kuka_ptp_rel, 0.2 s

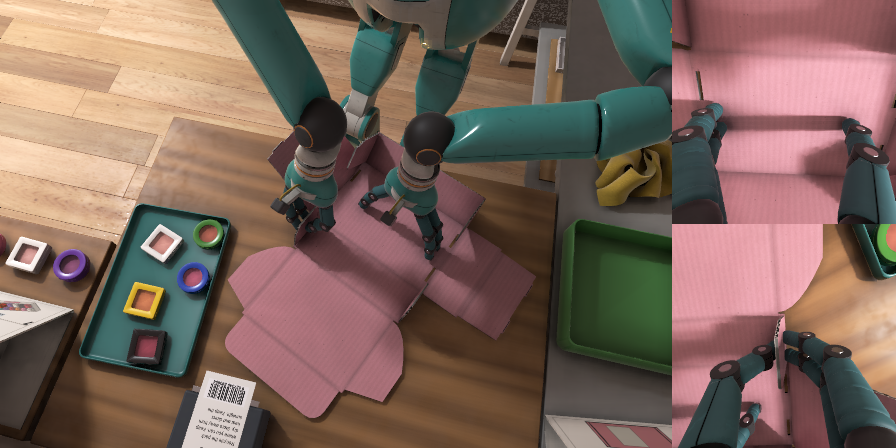R joints 122 19 -117 74 -77 52 -3, 553 35 42, 23 -4 -97, -18 -98 -1, 0, tips 0 -9 145, 12 5 146, -12 6 147. L joints 86 62 -81 111 -109 70 -29, 475 177 18, 15 -2 -99, -18 -98 -1, 126, tips 0 75 146, 12 -74 146, -12 -74 147. Torso joints 442. Base. Camera 822 241 817, -34 -19 -92, -46 89 -1

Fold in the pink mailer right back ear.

R: PTP_REL {A1 1.18, A2 0.13, A3 -0.65, A4 2.29, A5 -1.15, A6 -0.72, A7 2.59}
L: PTP_REL {A1 -0.01, A2 0.03, A3 0.00, A4 0.06, A5 -0.02, A6 0.00, A7 0.03}
L: GRIP(116.9)
L: SET_middle({middle_x 0.0, middle_y -1.4, middle_z 0.4})
